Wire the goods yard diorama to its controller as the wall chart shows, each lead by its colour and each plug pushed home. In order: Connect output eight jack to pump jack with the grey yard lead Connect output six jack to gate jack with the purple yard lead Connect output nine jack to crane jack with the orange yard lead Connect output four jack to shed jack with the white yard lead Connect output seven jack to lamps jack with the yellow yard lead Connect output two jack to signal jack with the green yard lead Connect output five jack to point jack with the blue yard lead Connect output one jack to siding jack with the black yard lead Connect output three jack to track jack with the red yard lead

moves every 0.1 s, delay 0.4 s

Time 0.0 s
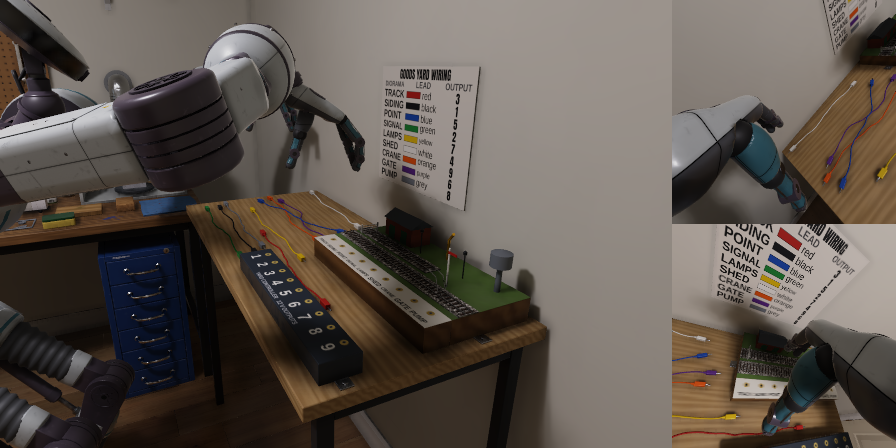C519 R492544498500600500600500506119t521486652i530630654m506630655e455512383 L444541639501600500400501494119t521513652i530370654m506370654e336565640

hold
Li499500500m500502500
Li497500500m500524498
Li494500500m500554482
Li493500499m502567454
Lm503550448
Lm502523461
Lm501506484
Lm500502492
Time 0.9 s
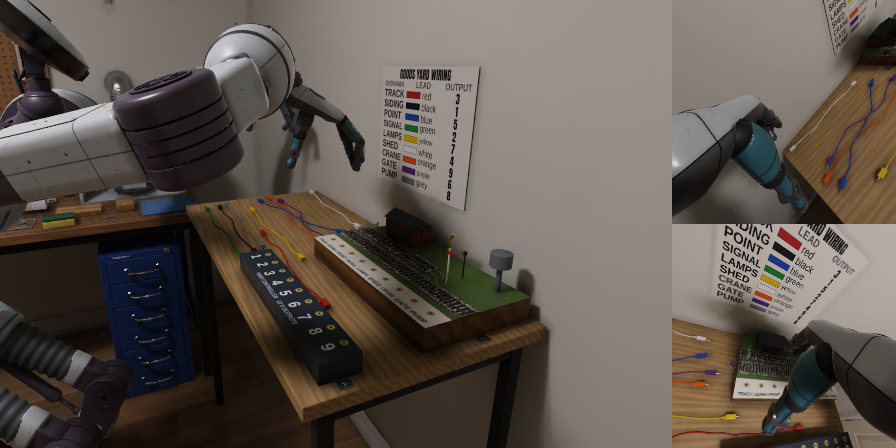C519 R492544498500600500600500506119t521486652i530630654m506630655e455512383 L444541639501600500400501494096t521514652i524371653m506423636e336565640

Lm500500494
Ri499500500m500498500
Ri497500500m500476498
Ri494500500m501446482
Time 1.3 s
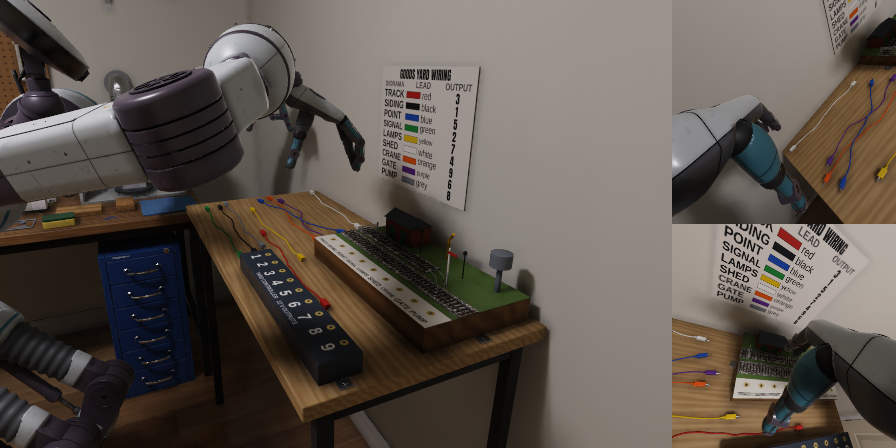C519 R492544498500600500600500506119t521486652i530630654m506630655e455512383 L444541639501600500400501494083t521514652i522374654m508446598e336565640

Ri493500499m502432454
Rm502450448
Rm502477461
hold
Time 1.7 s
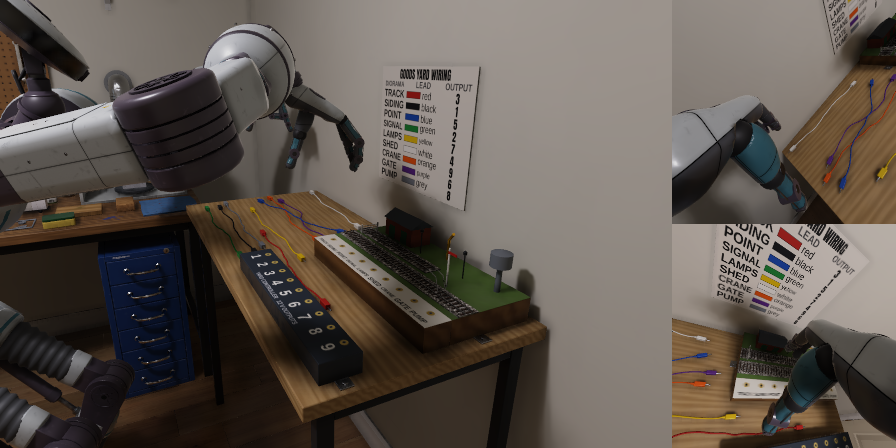C519 R492544498500600500600500506110t521486652i527630653m506605651e455512383 L444541639501600500400501494083t521514652i522375654m508445593e336565640

Rm501498492
Rm500500494
R500498500e502506502 L500498500
R499492500e504513505 L500492500e501495500
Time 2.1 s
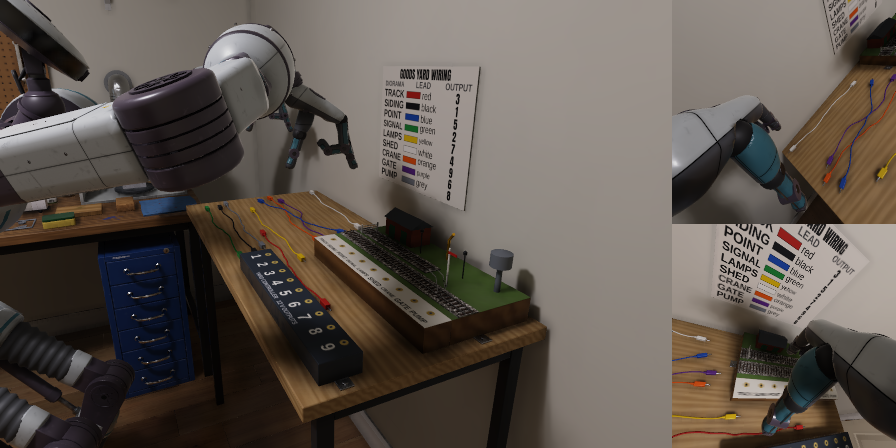C519 R492544498500600500600500506083t521486652i522625654m508555599e455512383 L444541639501600500400501494083t521514652i522375654m508445593e336565640

R499485500e505514507 L499485500e502489499
R500478500e504509509 L499478500e501482499
R500473500500500499500e503504511 L500473500500500499500e501476500
R499472500e502501511 L500472500e500473501
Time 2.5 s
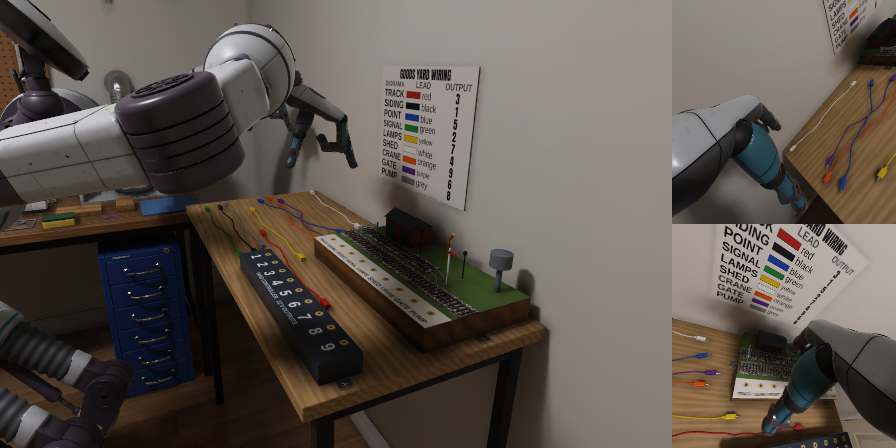C519 R492542498500600500600500506083t521486652i522625654m508555593e456514383 L444540639501600500400501494083t521514652i522375654m508445593e336564640

R500474500e501497510 L500474500e500474501
R500478501e500494509 L500477500e500477500
R500480501e499493507 L500479500e500479500
R500478500e499492507 L500478500e500478500
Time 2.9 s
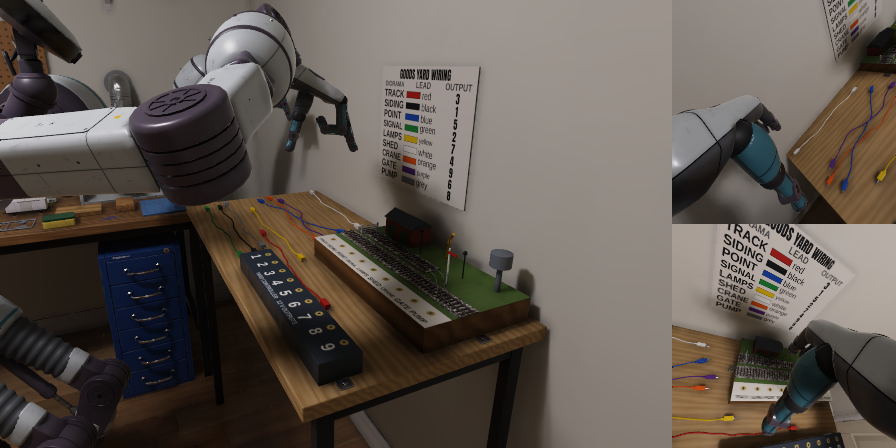C519 R492531498501600501600499506083t521486652i522625654m508555593e457517387 L444529639501600500400501494083t521514652i522375654m508445593e337554640

R500478499e499493508 L500477499e501478500
R500478500e499493508 L500477499e501478500
R500480500e499493508 L500480500e500479500
R501482500e499495509 L501482501e500481500
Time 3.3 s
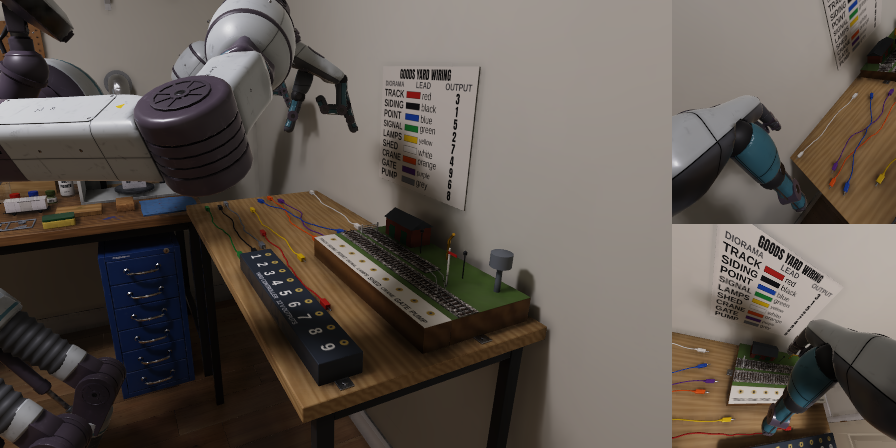C519 R492521498501600501600499506083t521486652i522625654m508555593e457514390 L444519639501600500400501494083t521514652i522375654m508445593e337544640

R501484500e498499510 L501483501e500482500
R501488501e497501510 L501487500e500485498
R500494501e497507510 L500493500500500501500e500491498
R500501500499500501500e499511508 L500499500
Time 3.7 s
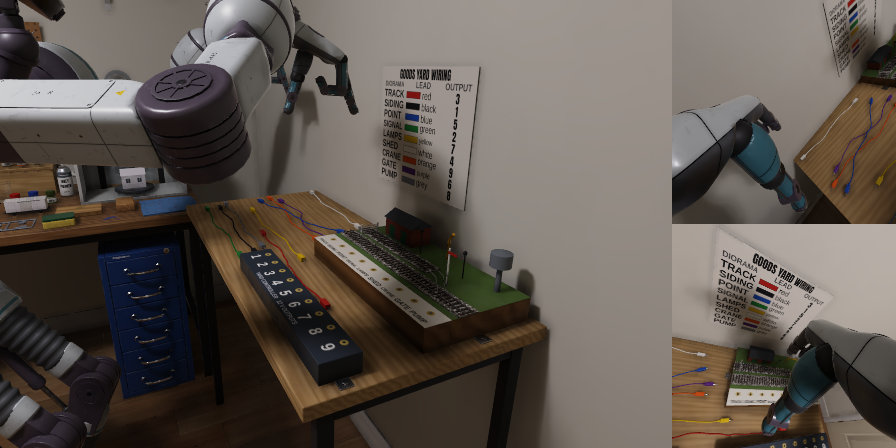C519 R492512498501600501600499506083t521486652i522625654m508555593e456511394 L444510638501600500400501494083t521514652i522375654m508445593e337535640

Re500508504 L501502500
hold
hold
hold
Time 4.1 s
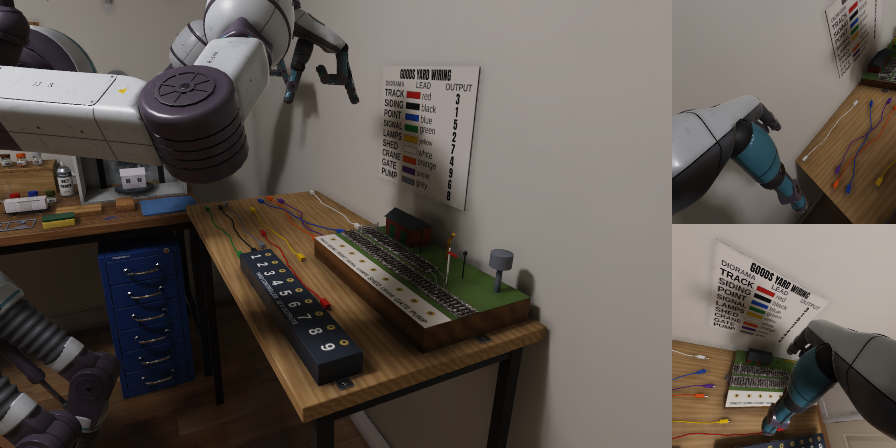C519 R492509498500600501600500506083t521486652i522625654m508555593e455514398 L444507639500600500400500494083t521514652i522375654m508445593e337531640

hold
B499496503
B498492506
B497487510
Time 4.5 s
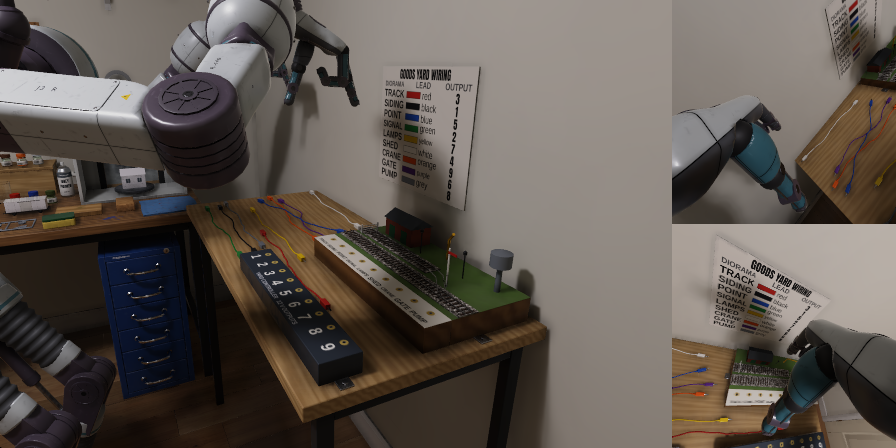C519 R492510498500600500600500506083t521486652i522625654m508555593e455514398 L444507639500600500400500494083t521514652i522375654m508445593e337531640

B496483513
B495479516
B494476519
B493473522
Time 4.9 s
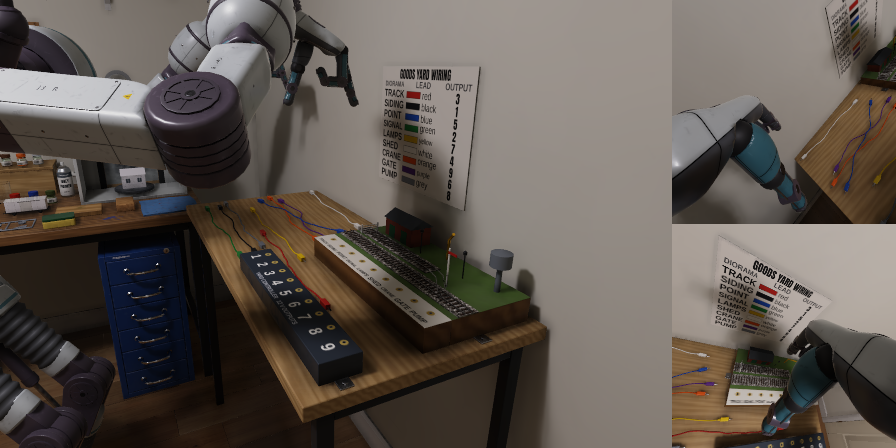C519 R492510498500600500600500507083t521486652i522625654m508555593e456514397 L441507638500600500400500492083t521514652i522375654m508445593e333531637

B493469524
B492466526
B492464527
B492463529
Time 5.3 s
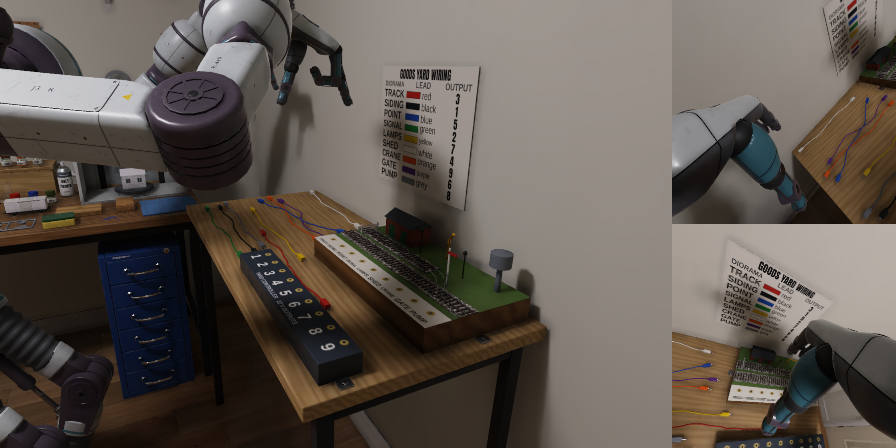C519 R488510498500600500599500513083t521486652i522625654m508555593e458514395 L430507634500600500401500487083t521514652i522375654m508445593e322531628

B492462530
B491462530
B491461530
B491461530
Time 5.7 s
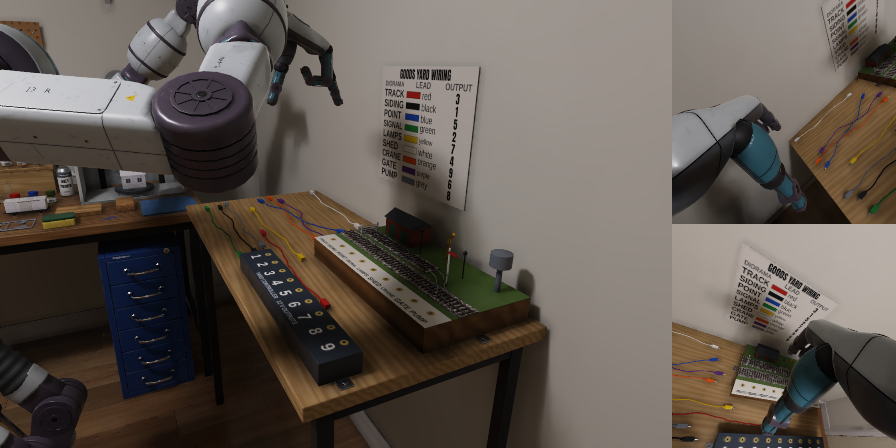C519 R482509496500600500598500521083t521486652i522625654m508555593e461514391 L413507627501600500402501479083t521514652i522375654m508445593e307531612

B491462529
B492464528
B492466526
B493469525
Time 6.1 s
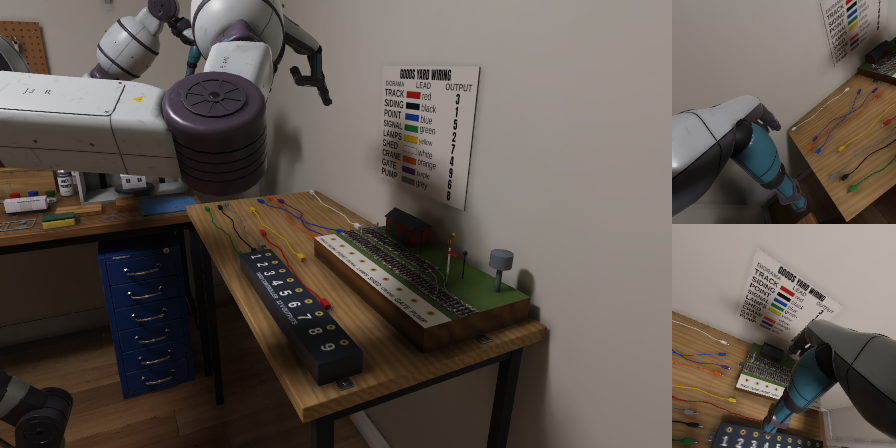C519 R477509494500600500596500529083t521486652i522625654m508555593e465514388 L396507619501600500405501470083t521514652i522375654m508445593e292531594

B493472522
B494475520
B495478517
B496482514
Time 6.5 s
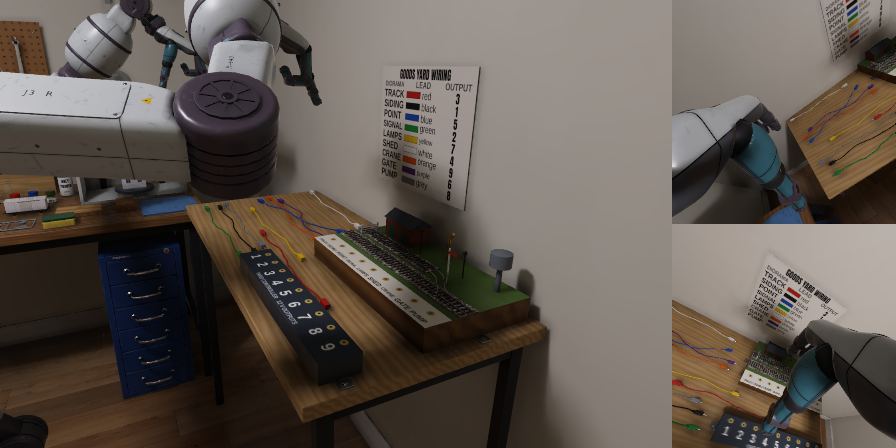C519 R472509491500600500593500537083t521486652i522625654m508555593e468514385 L382507609500600500407501463083t521514652i522375654m508445593e280531577

B497486511
B497490508
hold
hold
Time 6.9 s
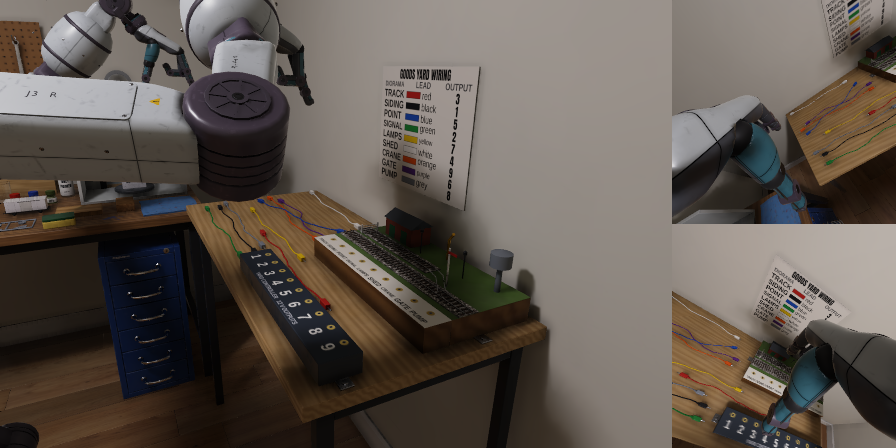C519 R469509490500600500591500542083t521486652i522625654m508555593e471514383 L373507603501600501409501458083t521514652i522375654m508445593e272531565

hold
hold
hold
hold
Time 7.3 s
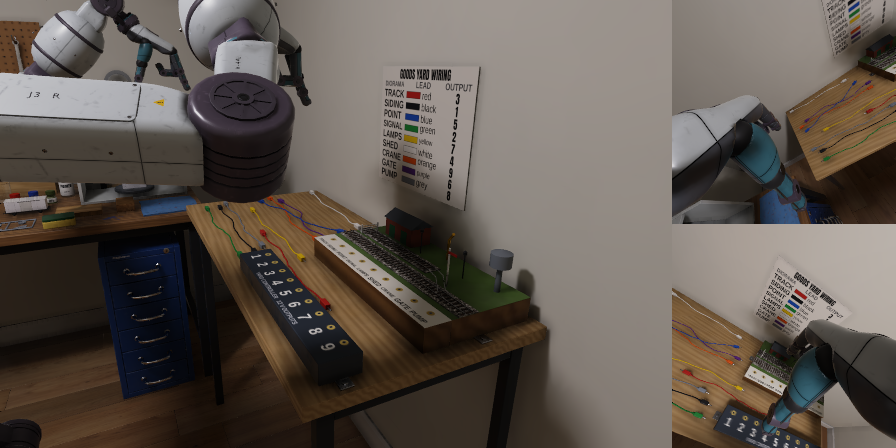C519 R468509489500600500590500543083t521486652i522625654m508555593e472514383 L370507601500600501410501457083t521514652i522375654m508445593e270531562

hold
hold
hold
R499506497499495497500t500501500i499498500e503495487 L510509492t500499500i499502500
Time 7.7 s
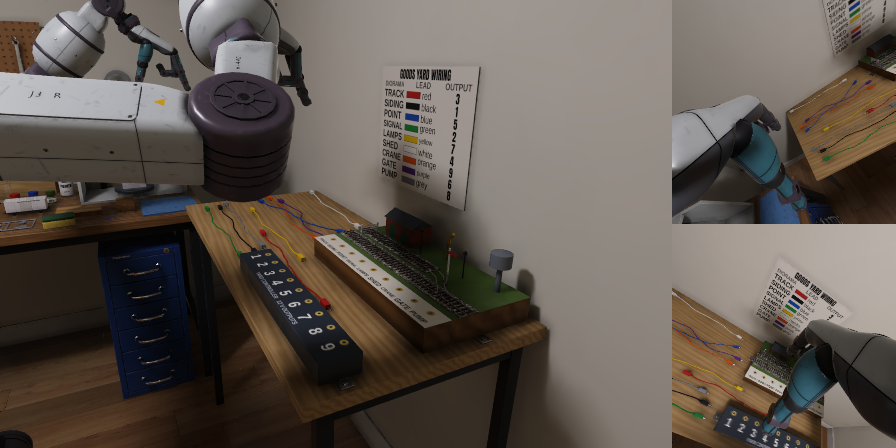C519 R468509490500600500590500543083t521486652i522625654m508555593e472514383 L370507601500600500410500457083t521514652i522375654m508445593e270531562

R497512492498490495500t500505501i499494500e506489474 L520517482t500495501i499506500
R496517488498486493500t500508501i500492500e507487465 L527523474499500500500t500492501i500508500
R496519486498484493500t500510501i500493499e505490465 L530524471t500490501i500507499
R496520486497483493500t500511500e504498465 L531526471499500499500t500489500i500505498
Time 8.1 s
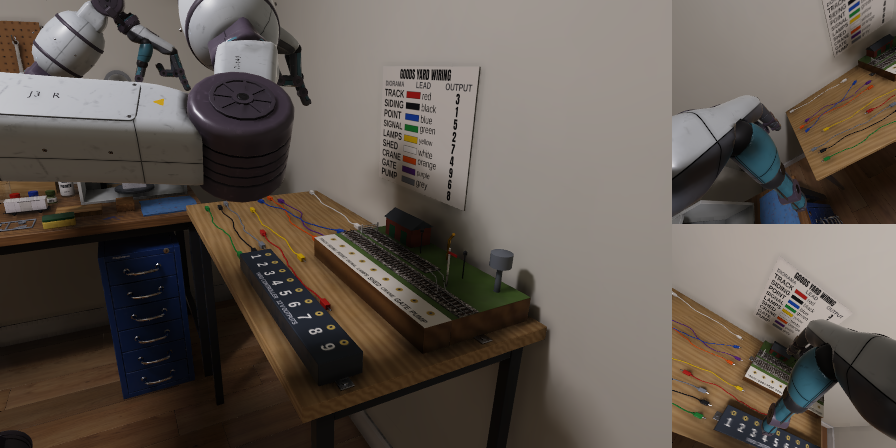C519 R468510489502600499589499545083t521487652i522624654m508555593e472513381 L372508600500600500410501457083t521514652i522376654m508445593e270531562

R495520487497483492500t500511500i500495499 L531527471t500489500i500506499
R495521487497483492500t500511500i500493500 L531528471498500499500t500489500i500507500
R495520487497483492500t500511500i500490500 L532527471t500489500i500509500
R496520486498484492500t500511500i500489500 L532527471t500489500i500511500
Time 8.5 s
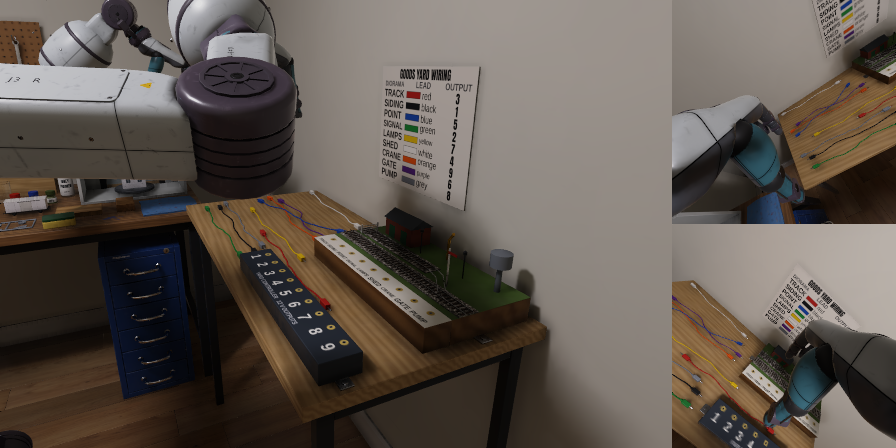C519 R467518484513599497576492564066t522498653i522613655m508555593e474509367 L384518589500600500410500457066t522502653i522387655m508445593e271533562

R496521486498484493500t500511500i500489500 L532527470499500498500t500489500i500511500
R496521486497483493500t500511500i500489500e496519472 L532527470t500489500i500511500e514501504
R495521486497483492500t500510500i501489500 L532528471t500490500i501511500e523514503
R495521486497483492500t500509500i501489500 L533528471498501499500t500491500i501511500
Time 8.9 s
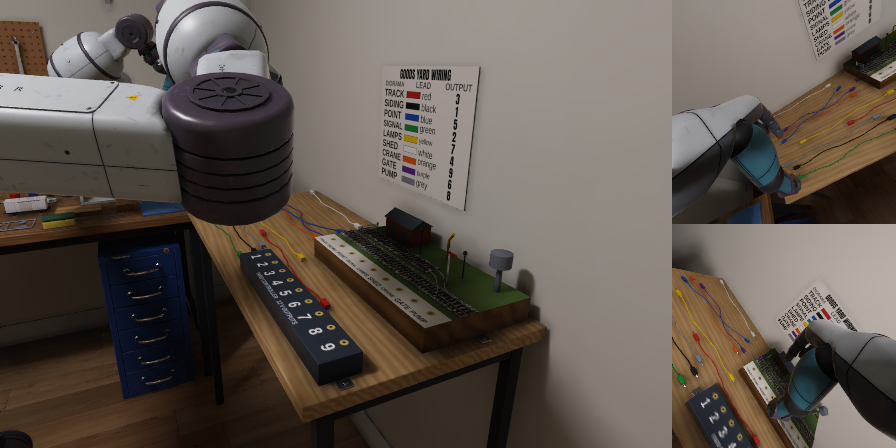C519 R465526479527596498557486581047t522511653i522603655m508555593e475514356 L398531577500600498410499456047t522489653i522397655m508445593e273529563

R496522486497484492500t500509500i501494500 L533528471t500491500i501512500
R496521486497484492500t500509500i500495500 L532527471499500499500t500491500i501510500
R496520486497483492500t501505499i501492498m500500499 L532527470t500491500i500505500
R495521485497483493500t500498500i500498500m500500501 L532527470499500499500t500499500i500503500
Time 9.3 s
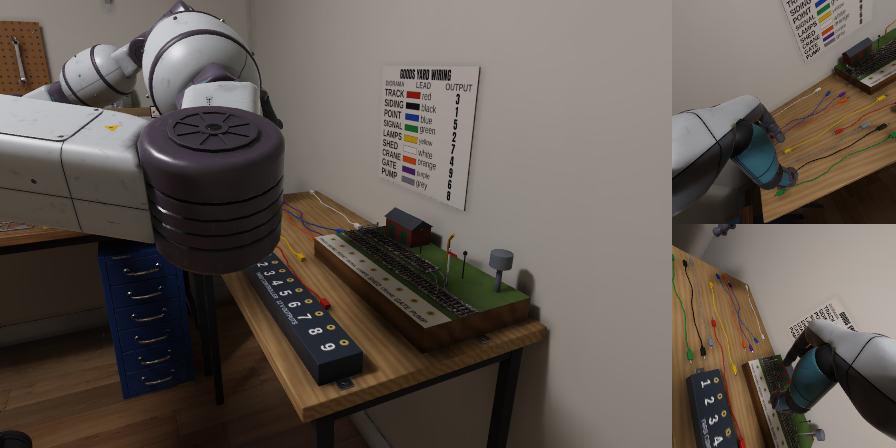C519 R464535473539592502533484593028t522523653i522589655m508555593e473521343 L411542564501600496410500457028t522477653i522411655m508445593e282534565

R496521485497483493500t500499500 L532527470t501489498i502513497m500500498
R497521485497483492500t500504500i500498500m500500501 L531527471t500499500i500501500m501500500
R496521486497483492500t501517497i502485496m500500496 L531527471500500499500t500497500m500500501
R496521486497484493500t500501500i500501500m500500499e491499470 L531528471499500499500t500497500i500501500m500500501
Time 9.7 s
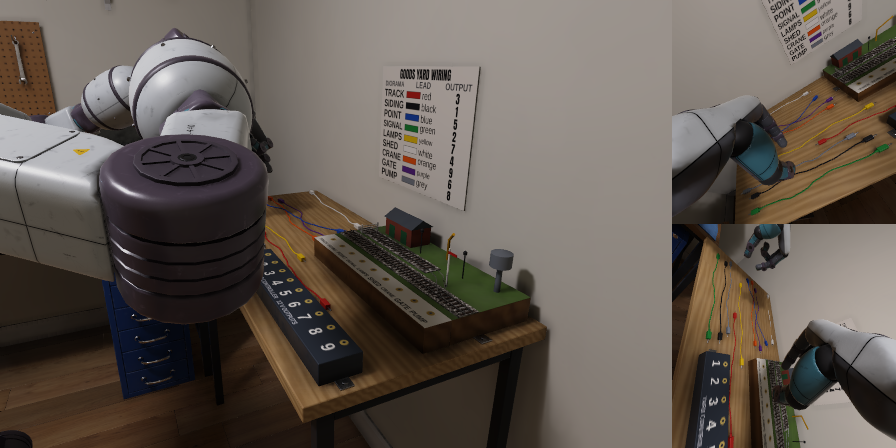C519 R462544467549587508508486599018t522530653i523582654m508554592e470525331 L425554552502600495410500457015t522468653i523419655m508445593e297547563

R496521486497484493500t499498501i499505501 L530529472t501486496i502514495m500500497
R497519486498484493500m500500502 L527531475t500499500i500498500m500501500
R497518487498485493500 L522532480499500499500t499503501m500500501
R498516489498488494500t500499500 L512531488i498489503m500500502
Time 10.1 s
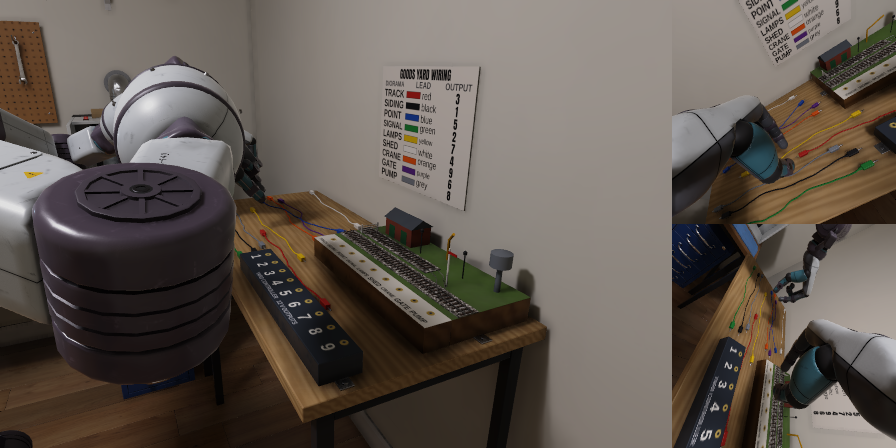C519 R461553461556581517482492598005t522539652i524575653m508554591e466526318 L439566540503600493410500457010t522464653i523422655m508445593e312559558

R498512492498490496500 L503528496
R498506496 L499517501
R500502498 L499506501
hold
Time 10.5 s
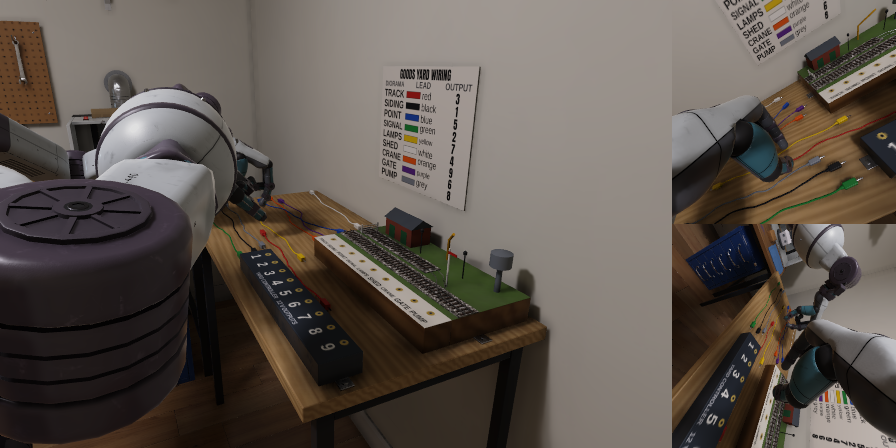C519 R460560456560575527461498592017t521532653i523584655m508554593e462526307 L448579531503600492410499457008t522462653i524421654m509446593e320568553

R501500500500500500500
hold
hold
L502512495t500498500i500501500
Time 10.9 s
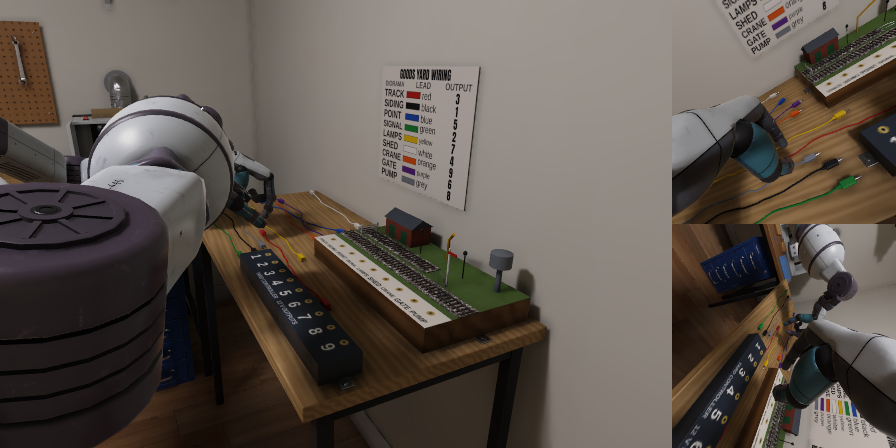C519 R460562455560574529456500590017t521532653i523584655m508554593e461526305 L448584531504600492410500457009t521463653i523421655m509446593e318570552

L505523491500499500500
R500501500 L505527490t501494499i501505499m500500498
L504524492500499500500t500499500i500502500m499500500
L503521494500499499500t500496499i500503499m500500499
L502517497t500502501i500498501m500500501
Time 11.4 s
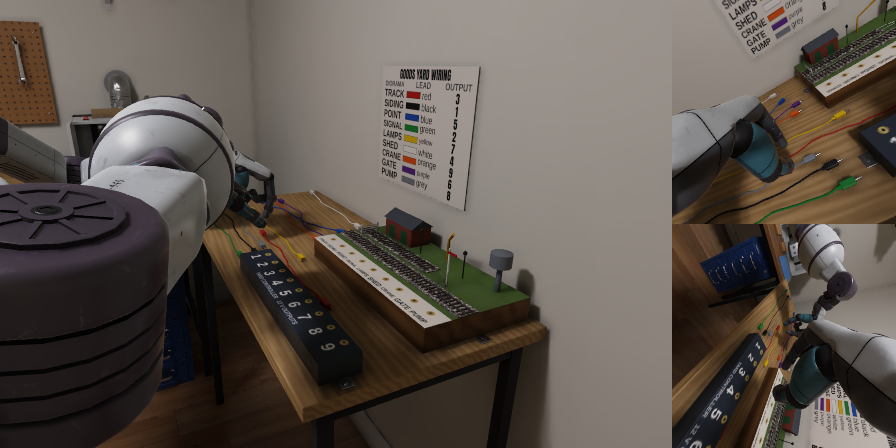C519 R460561455560574530456500590017t521532653i523584655m508554593e461526305 L449587530504600492410500457009t521462653i523421655m509446593e318572550

L500513499t500499500i500501500
L499511500t501495499i501505499m500500498
L500509500t500499500i500501500m500500501
L500507500t500502501i500498501m500500501
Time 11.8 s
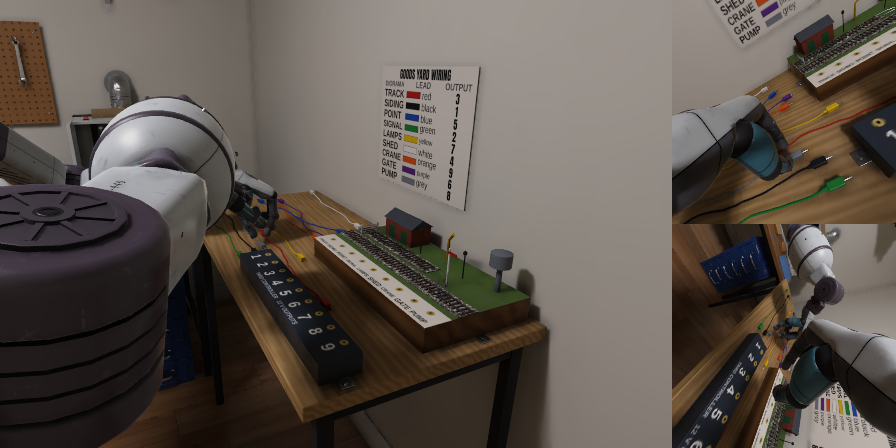C519 R460562455560574530456500590017t521532653i523584655m508554593e461526305 L451597527504600492411500455003t522459653i524424654m508446592e317576547

Lt499504501i499496501
Lt499505501i499496501
Lt499503501i499500501
Li500502501
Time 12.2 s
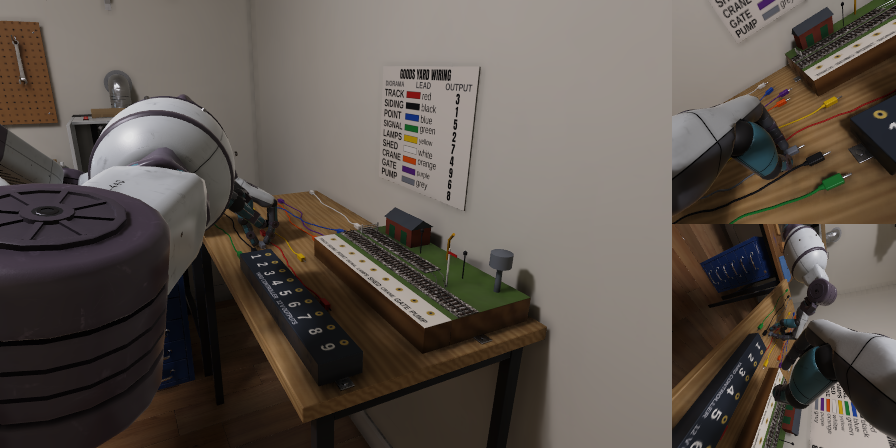C519 R460562455560574530456500590017t521532653i523584655m508554593e461526305 L451601527505600492411501455001t522457653i524426654m508446592e316578546

Li500503501
L499504500500500501500t500501500i501504500
Li501506500
Li501507500
L499505499i501507499
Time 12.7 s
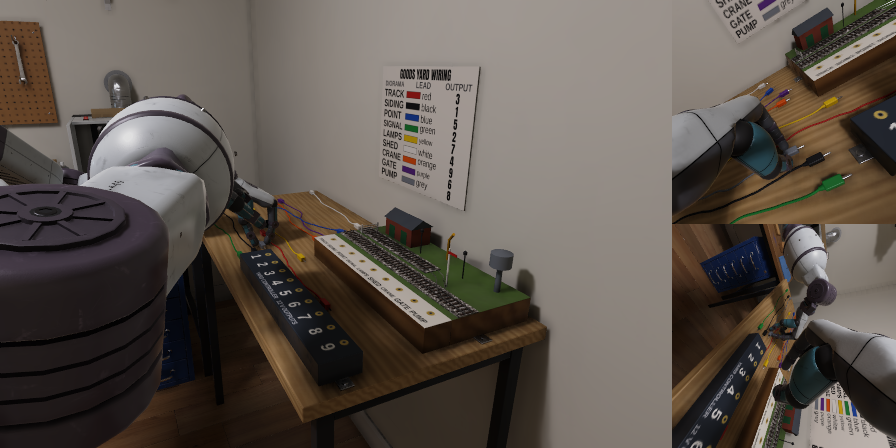C519 R459562455560574530456500590017t521532653i523584655m508554593e461526305 L451600527505600492411501455002t522459653i524427655m508446593e316578546

Lt501493498i501506497m500500499
Lt501488497i502511495m500501496
Lt501483495i502514494
Lt501486496m500500496
